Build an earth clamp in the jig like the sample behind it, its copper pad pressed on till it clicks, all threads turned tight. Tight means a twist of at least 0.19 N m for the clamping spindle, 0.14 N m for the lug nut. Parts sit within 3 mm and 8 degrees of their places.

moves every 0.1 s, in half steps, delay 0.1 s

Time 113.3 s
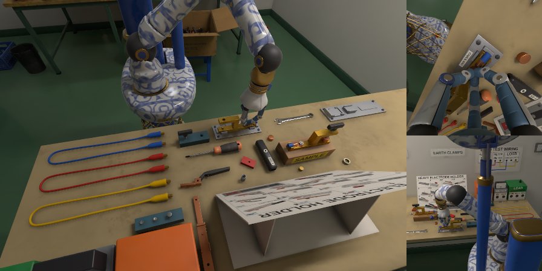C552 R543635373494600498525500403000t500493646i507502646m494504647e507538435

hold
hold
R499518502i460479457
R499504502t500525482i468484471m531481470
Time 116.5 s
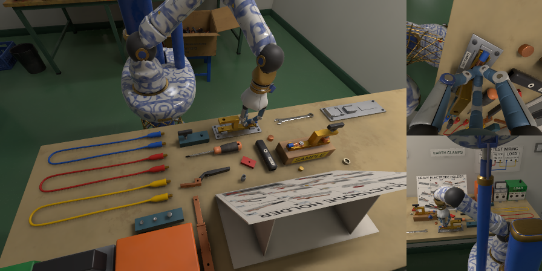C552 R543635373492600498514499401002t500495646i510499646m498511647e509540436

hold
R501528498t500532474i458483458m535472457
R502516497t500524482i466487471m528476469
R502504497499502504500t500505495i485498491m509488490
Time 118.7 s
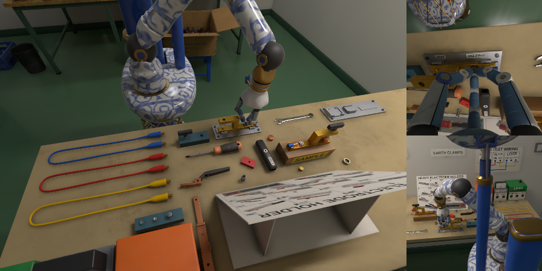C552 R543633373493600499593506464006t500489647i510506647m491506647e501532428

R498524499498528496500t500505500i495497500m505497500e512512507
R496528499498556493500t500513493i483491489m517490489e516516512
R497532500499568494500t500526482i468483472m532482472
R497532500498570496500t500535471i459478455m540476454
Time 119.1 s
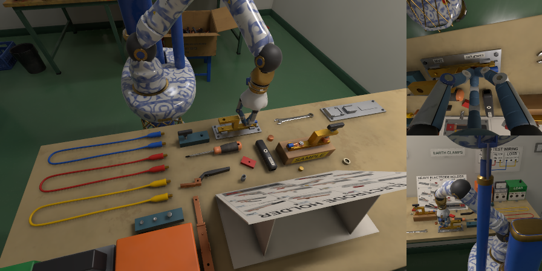C552 R543634373495600498586503450000t500493647i508503647m494504647e503533429

R499530502497572500500m539476455
R502530501498572503500t500534472
R502530501496572505500e531538525
R502530501494566508500
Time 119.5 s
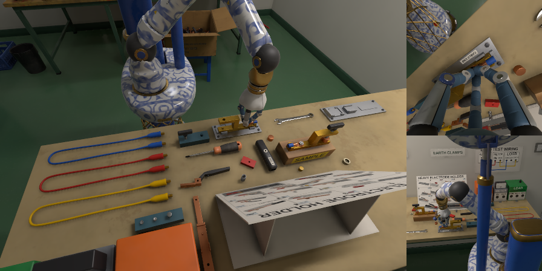C552 R543635373496600499552501414001t500493646i511500647m497507647e504535432

R503530502495544506500
hold
hold
R503530500
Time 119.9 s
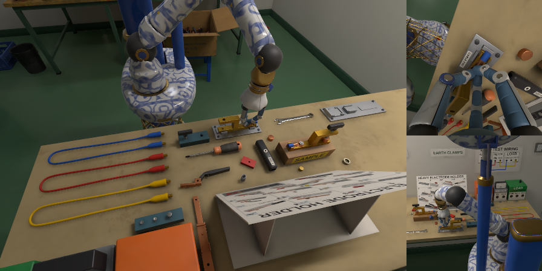C552 R543635373493600498523500403002t500494646i511499646m498509647e507539436

R503528500t500532474i457482457m535472456
R503516500t500524483i464487471m528477470
R503504500t500506495i484498490m508488490
R503494500500494503500t500492500i501507499m491498499
R500486500502484501500t500490501i504510500m488500500
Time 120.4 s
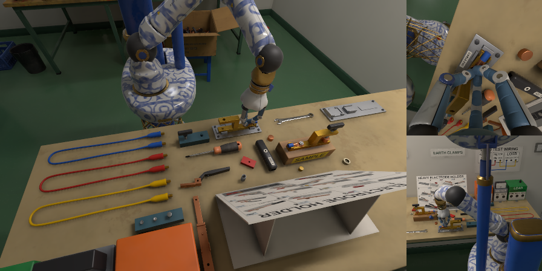C552 R543635373493600499523500403001t500493645i510499646m497508646e507538436

R499480502503466500500i505507502m488502501
R500480500504448498500i504505501m493502501
R501484498506428499500i501502501m498500501e482478483
R500488500506418502500i500501500e484480482
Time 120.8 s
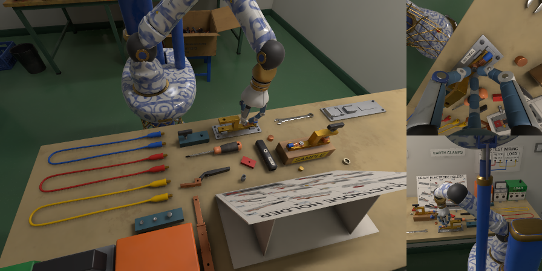C552 R543631373493600499545502411016t500484646i514507646m486508646e504535434

R500494500504444501500e489488488
R500498500
hold
hold
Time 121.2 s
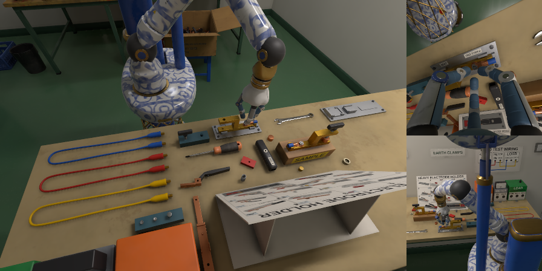C552 R543630373493600499576504435016t500484647i514508647m486508647e502532431

R502490497t500498500i502501500m497502500
R511478493t500492500i507504500m493504500
R528470481500504497500t500490500i509505500m491505500
R548470469498508493500
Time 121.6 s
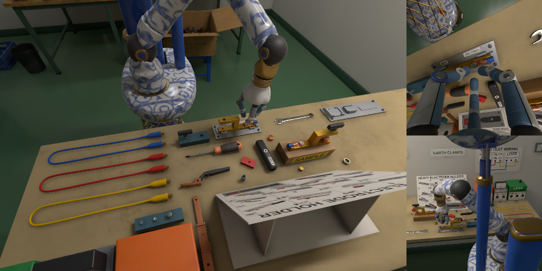C552 R544627372493600499576504435021t500481647i516509646m484509647e502532431

R568484457494514485500
R577502452489520478500
R568522457491518483500t500499500m499501500
R552532467494510488500
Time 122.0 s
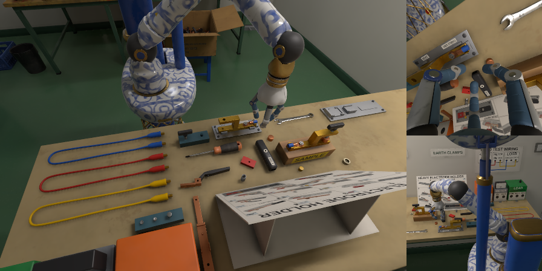C552 R557624364502600495569495428036t500474647i523513647m477513647e506537427

R532534479498504493500
R516526490
R505516497
hold
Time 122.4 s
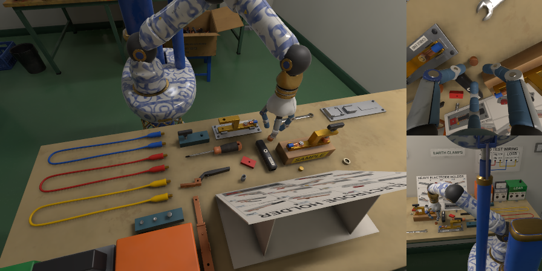C552 R565630359507600493566490425038t500473647i523513647m477514647e511543423

hold
hold
R500500500
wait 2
R502508501
R502518501
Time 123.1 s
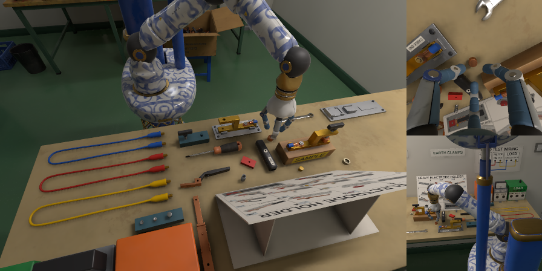C552 R565631359507599492566490425038t500473647i523513647m477514647e511543423

R503528502499502502500e513516506
R503534502e515520507
R503534502
R500528500
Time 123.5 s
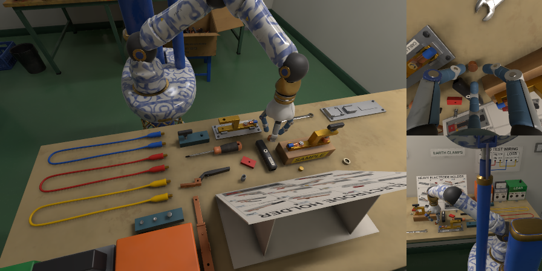C552 R566636359506599492565490425038t500473647i523513647m477514647e513546423

R500522500
R499518502
R500510500
hold
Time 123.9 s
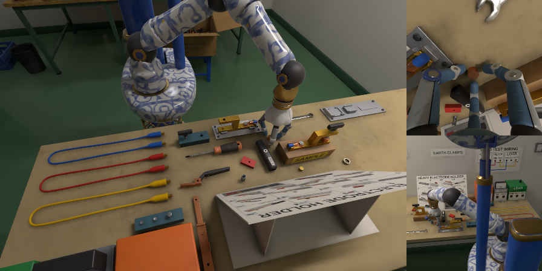C552 R566641359506599492565490425037t500473646i523513647m477514647e515548423

hold
Rt500504501i496498500m505497500
hold
Ri496497500m505497500
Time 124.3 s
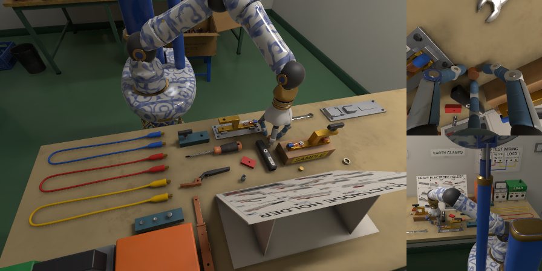C552 R566641359506600492565490425034t500475647i522513647m479512647e515548423

Rt500505500i496497500m505497500
Rt500505500i496497500m505497500
R501506498498500499500t500505500i496498500m505497500
Rt500505500i495498500m505497500
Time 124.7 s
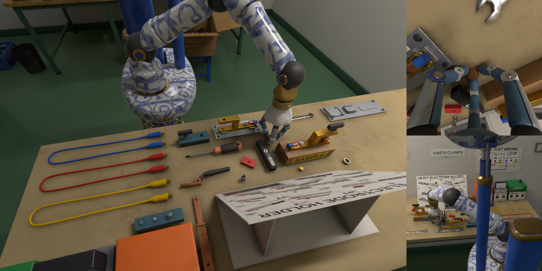C552 R566641359506600492565490425022t500480647i517509647m484509647e515548422

Rt500502500i495498500m501499499
Rt500499500i498499500
Rt500510495i488493493m514492492
Rt500519490i477486484m526485483
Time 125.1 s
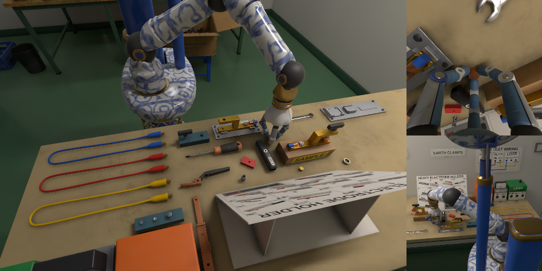C552 R566641359506599492565490425019t500481646i514508647m485509647e515548423

Rt500526484i470482475m533481474
R498498499t500525485i471483476m532482475
R498492499t500525486i471483477m531482476
R500478500m530481476
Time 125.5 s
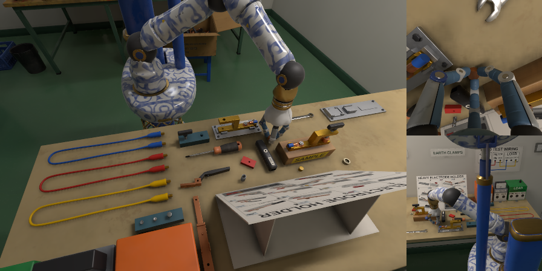C552 R566641359506599492565490425014t500483645i513507646m488508646e515548423

R502462501
R500460500
R500470500
R501484498
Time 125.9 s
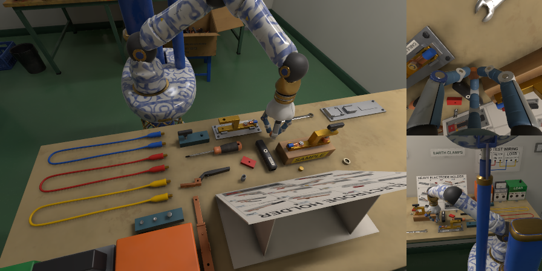C552 R566635359507599492565489425014t500483646i513507646m488508646e513545423

R500492500
hold
hold
hold
R500488500
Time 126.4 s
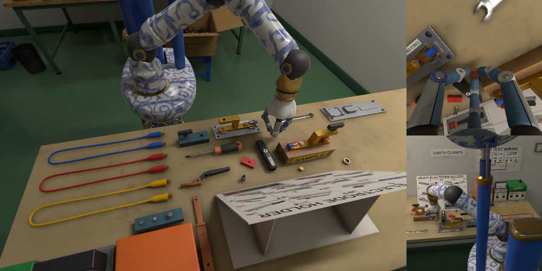C552 R566633359507599492565489425014t500483646i513507646m488508646e512544423

R500472500
R500450500e491486505
R500432500e486482504
R500418500e483478502
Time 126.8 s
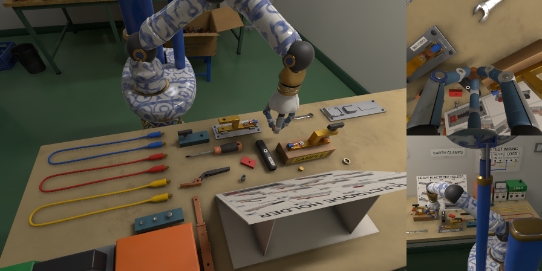C552 R566626359507599492565489425014t500483646i513507646m488508646e511542424

R493418499500498500500m529480476e479474501
R462440503500488500500e464460507
R428468507502474501500e446444513
R403490509502456501500e431434509
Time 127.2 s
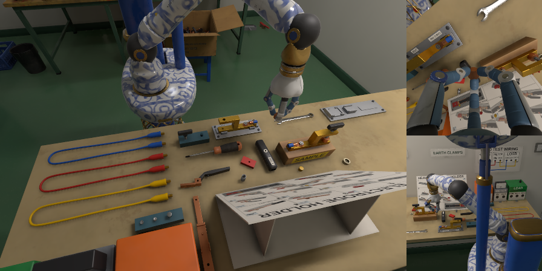C552 R561611360507599492570489429014t500483646i513507646m488507646e505536425

R392506511502438501500e419432502
R385516513502426501500e412438491
R386518514502420501500e411448483
R386520514502420501500e413456481
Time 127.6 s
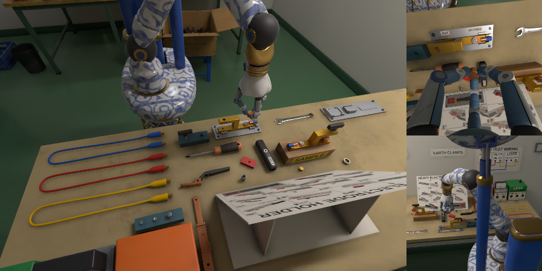C552 R539613362511599496594489467014t500483646i513507646m488507646e489522425

R389522514500428503500
R400530513500444503500
R417540511502460501500
R444552506502478501500
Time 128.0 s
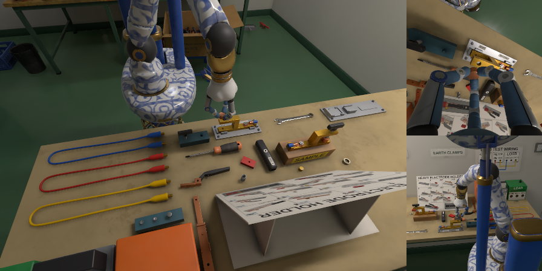C552 R517618365511599501598489514014t500483646i513507646m488507646e471514422

R468558505
R486550502
R494534501499500502500
R498516499
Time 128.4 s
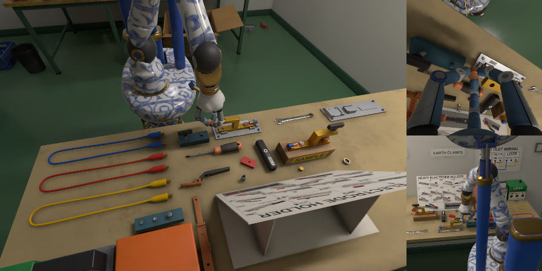C552 R510629366511599503597489520014t500483646i513507646m488507646e473515419

Rt500525485m528480477
R500500500
hold
hold
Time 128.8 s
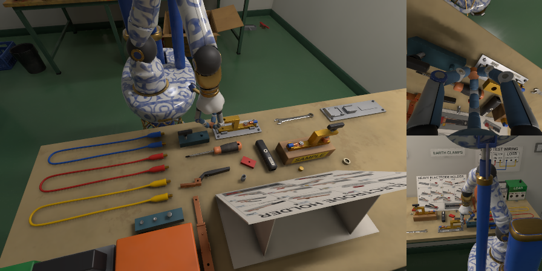C552 R510631366510599502597489520014t500483646i513507646m487507646e474515418

R506504502
R515510504
R525512504e527510504
R529510505
R532504508
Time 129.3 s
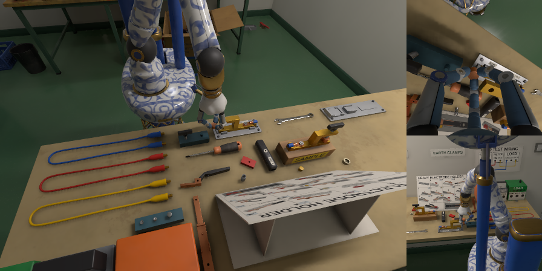C552 R514633367510599502597490520014t500483646i513507646m487507646e479517419

R531500507
R526500506
R522500505
R513502503
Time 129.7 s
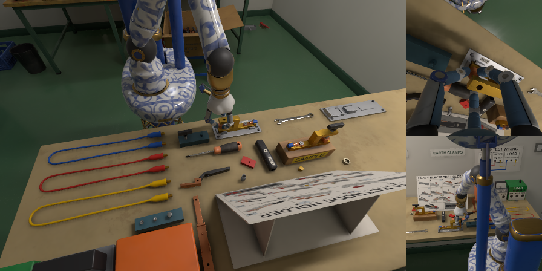C552 R520633368510599502597490520014t500483646i513507646m487507646e481518419

R504506501
R501506498
R502506497
R501506498i472482477
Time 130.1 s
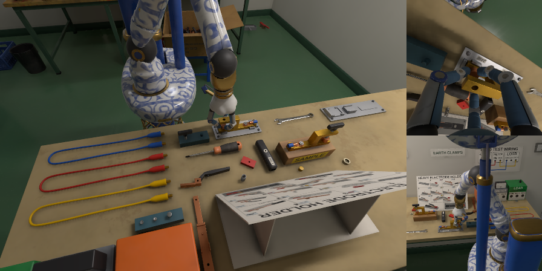C552 R521634368510599502597490520014t500483646i513507646m487507646e483519419

R498506499
R500506500
R500506500
hold
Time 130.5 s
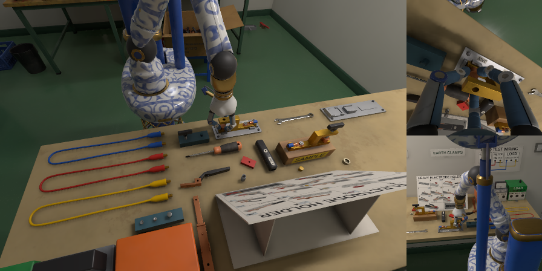C552 R522636368510599502597490520014t500483646i513507645m487507646e483519419

R500502500
hold
hold
R500508500
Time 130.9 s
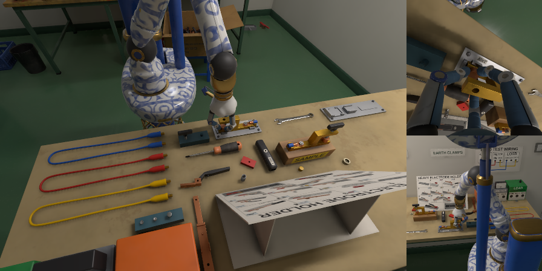C552 R521636368510599502597489520014t500483646i513507645m487507646e484519419

R502514501
R500516503
R500520503
R502522501t500524486i471483477m531482475
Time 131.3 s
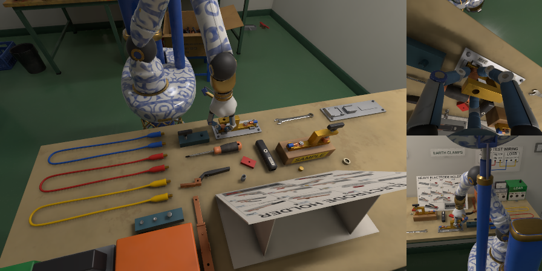C552 R521636368510599502597489520014t500484645i513507645m487507646e484520418

R502524501
R502526501
hold
hold
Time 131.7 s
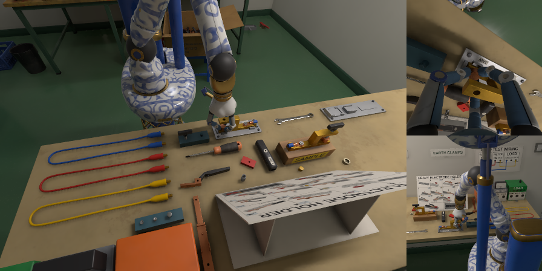C552 R521637368510599502597489520014t500485644i513509645m488509646e484520418

R503516502
R503510502
R503504502
R503500502
R502496501
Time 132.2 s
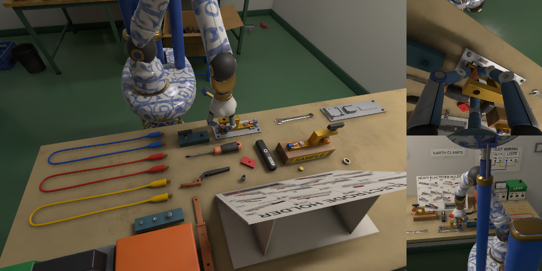C552 R521636368510599502597490520014t500484645i513508645m488508646e484520418

R502494501
R502494501
R502494501
hold
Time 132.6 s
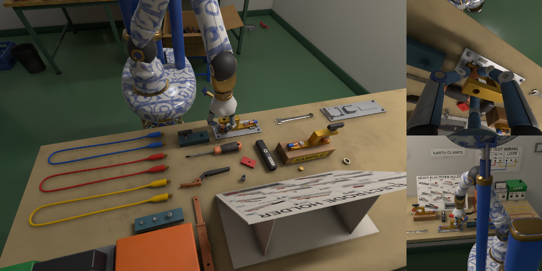C552 R521636368510599502597490520014t500484645i513508645m488508646e483519419

hold
R502500501
R502504501
hold
R502502501
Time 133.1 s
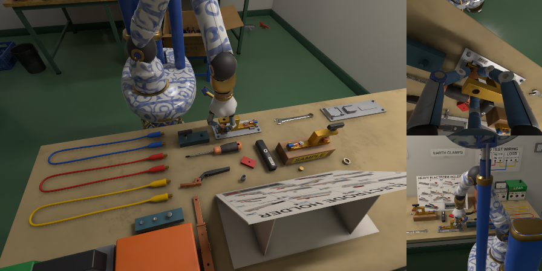C552 R521636368510599502597490520014t500484645i513508645m488508646e484519418

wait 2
Rt500513494i484491491m517490490
Rt500499500i499500500m501500500
Ri501500500m499500500
Rt500499500i501501500m499501500
Rt500499499i501501499m499501499
Rt500498500i502501500m498501500
Rt500491501i508505500m491505500
Rt500489501
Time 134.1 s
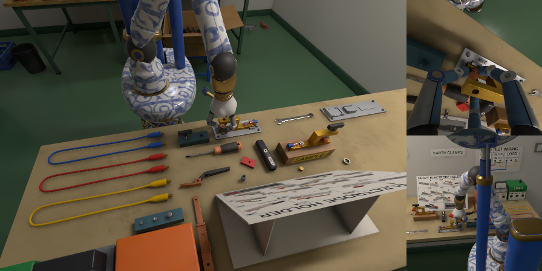C552 R522636368510599502597490520021t500481645i516509646m485509646e484520418

Rt500488502
Rt500498501
R497492500
R496480499t500504500
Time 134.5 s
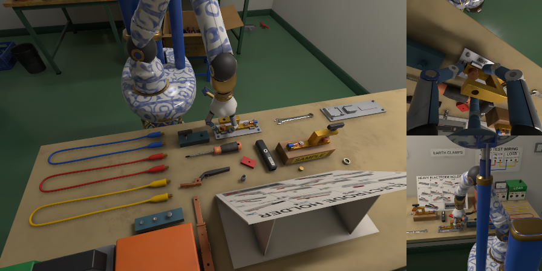C552 R522636368510599502597489520039t500470647i523513646m477514646e484520418

R494462498t500502500e480488512
R494442498e468482518
R493426497
R490416497502502501500
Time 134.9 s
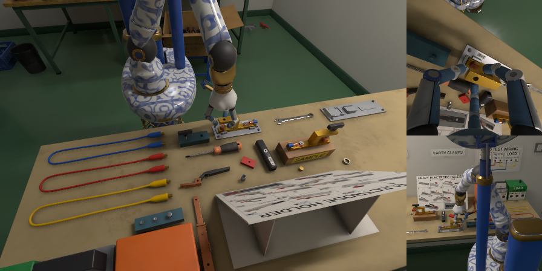C552 R520627368511599502597489520038t500473647i523513646m477514646e479517421

R468430489500512503500
R429462477499528507500
R400484469500544510500
R389492465500558513500
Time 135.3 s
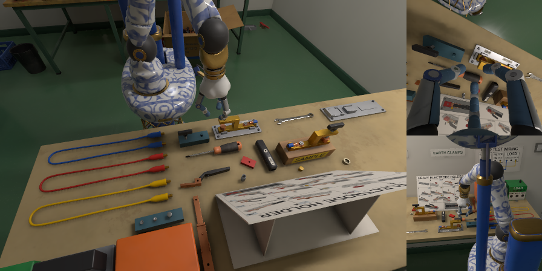C552 R507615363507600500600493502038t500473647i523514646m477514646e463511422

R395498468500556513500
R408506470501542511500
R433514478502526507500
R465522490e522506497
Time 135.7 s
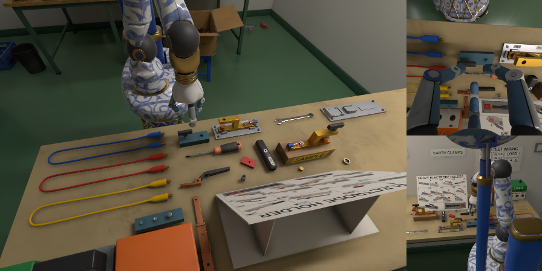C552 R489615358501600500596499472038t500473647i523514646m477514646e458510421

R490522497
R498512499499500502500
R498504499
hold
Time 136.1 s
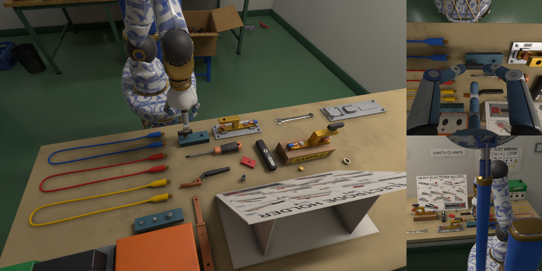C552 R486619357500600500595500469038t500473647i523514646m477514646e461511420

R502500501
hold
hold
R500512500
R498524499
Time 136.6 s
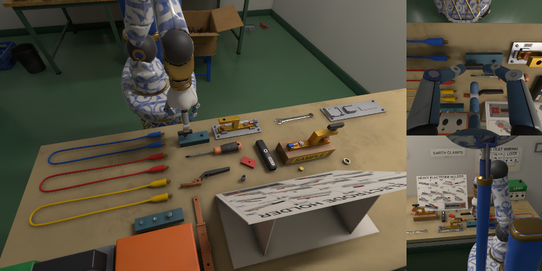C552 R486619357500600500595500469038t500473647i523514646m477514646e461511420

R498536499
R498540499
R499536502
R499528502
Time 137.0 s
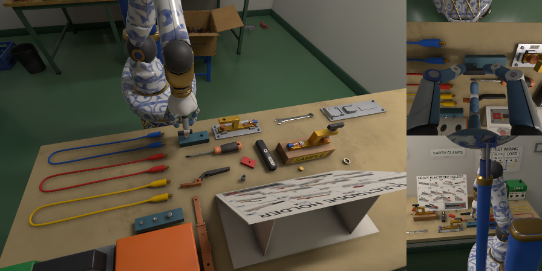C552 R486626357500600500595500469038t500473647i523514646m477514646e468513418

R500514500
hold
R500500500
hold
hold
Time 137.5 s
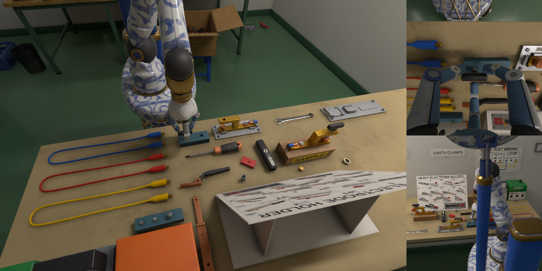C552 R486629357500600500595500469038t500473647i523514646m477514646e471514417

hold
Rt500505500i497498501m504497500
hold
Rt500505500i496498500
Rt500505500i495497500m504498500
Rt500505500i495497500m504498500
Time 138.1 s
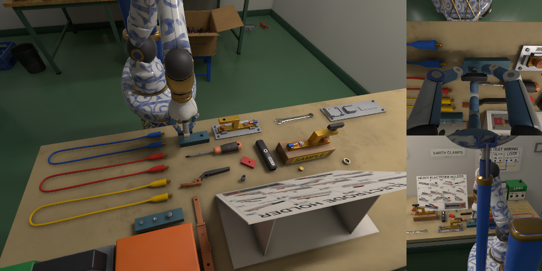C552 R486629357500600500595500469030t500478647i520512647m480511647e471514417

Rt500505500i496497500m504498500
Rt500505500i495497500m504497500
Rt500505500i495497500m504497500
Rt500503500i495497500m500500499
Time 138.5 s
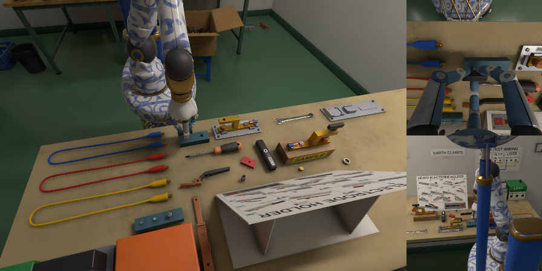C552 R486629357500600500595500469019t500484647i516509647m484510647e471514417

Rt500499499i494497499m500500499
Ri494497499
Rt500499500i494497499
Rt500501500i497499499m502499499
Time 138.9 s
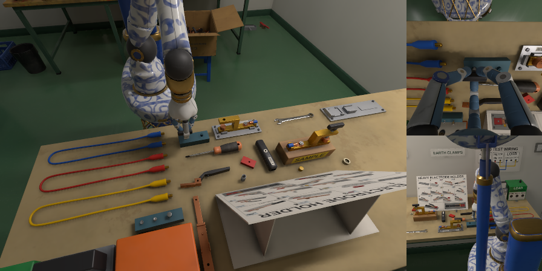C552 R486629357500600500595500469016t500484646i511506647m482510647e471514417

Rt500505498i494497496m507497497
Rt500507497i492496495m510495496
hold
R500492500
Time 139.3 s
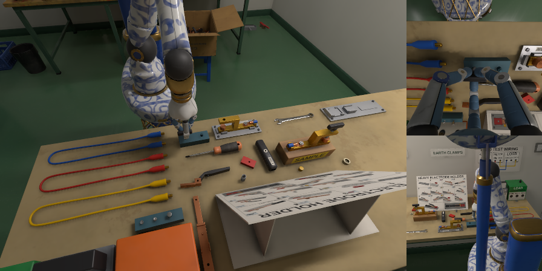C552 R486629357500600500595500469011t500487645i509503646m483509646e471514417

R500482500i493499497
R500468500i493500497m509495496
R498458499
R500456500
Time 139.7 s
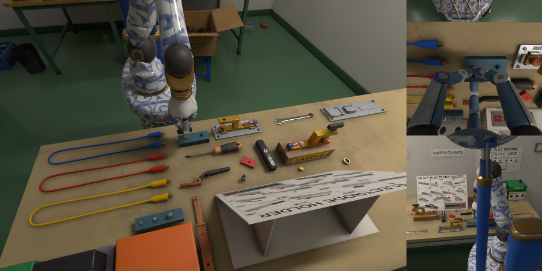C552 R486626357500600500595500469010t500488645i508502645m483509647e467513418

R500464500
R500476500
hold
Ri493501497
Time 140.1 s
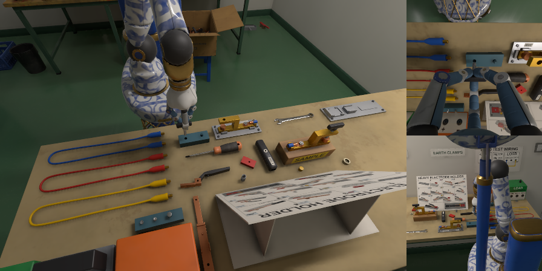C552 R486618357500600500595500469010t500488645i508502645m483509647e460511420

hold
hold
R500486500
R503470500
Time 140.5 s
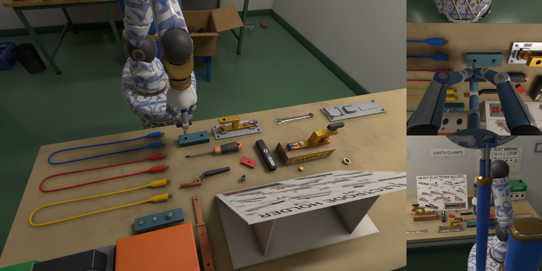C552 R486618357500600500595500469010t500489645i508502645m483509647e460511420

R513450503500502500500
R528440510500510500500
R552450518497538500500
R571470523494570501500i493501497
